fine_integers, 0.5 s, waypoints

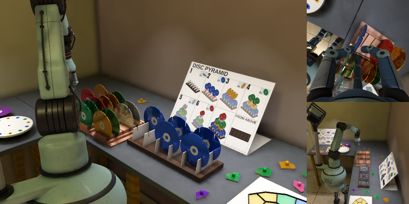R 448 -166 153, 5 1 -100, 24 -97 0, 19, tips 0 -18 147, 15 9 146, -15 9 147. Base. Camera -989 232 687, 79 -47 -38, -51 -86 1
44811,-16566,15253,-31142,-3806,-869,1894,0,-1792,14683,1492,877,14642,-1485,863,14657,0,0,0

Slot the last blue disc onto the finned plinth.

44793,-16620,14180,-31071,-3798,-966,1338,0,-1192,14683,1092,677,14642,-1085,663,14657,1,-1,0
